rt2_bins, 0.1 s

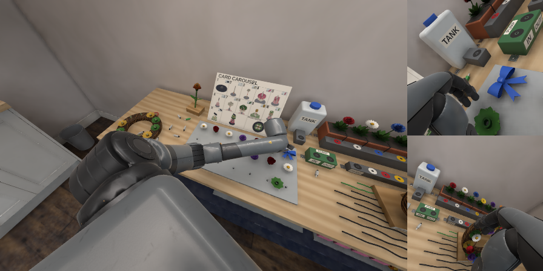R 520 -312 419, 0 0 -100, 100 0 0, 96, tips 17 -13 122, 29 106 123, 6 107 125, -18 107 121. L 674 92 56, 0 0 -100, -100 9 0, 63, tips 17 -7 123, 27 -87 124, 6 -86 124, -13 -40 66. Base. Head 45 50. Camera 105 54 649, 46 46 -76, 71 -71 0

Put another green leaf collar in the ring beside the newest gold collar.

0 128 128 128 128 128 128 0 128 128 128 128 128 128 128 128 128 128 128 128 128 128 128 128 128 128 86 128 128 128 128 128 128 128 128 128 128 128 128 128 128 128 128 128
